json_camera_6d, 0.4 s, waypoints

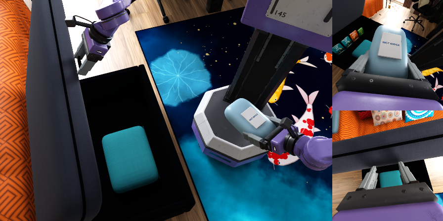R -277 -153 820, -62 55 57, -32 -83 45, 60. L 305 57 849, -52 -28 81, 78 -54 32, 88. Camera 1592, 2 -48 -88
{"right": {"position": [-0.277, -0.153, 0.820], "rotation": [-0.718, -0.095, -0.689, -0.322, -0.832, 0.451], "gripper": 0.060}, "left": {"position": [0.305, 0.057, 0.849], "rotation": [-0.343, -0.795, -0.501, 0.783, -0.536, 0.315], "gripper": 0.088}}

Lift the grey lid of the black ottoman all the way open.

{"right": {"position": [-0.337, -0.152, 0.778], "rotation": [-0.709, -0.103, -0.698, -0.322, -0.833, 0.450], "gripper": 0.050}, "left": {"position": [0.304, 0.057, 0.848], "rotation": [-0.340, -0.794, -0.504, 0.784, -0.536, 0.314], "gripper": 0.078}}
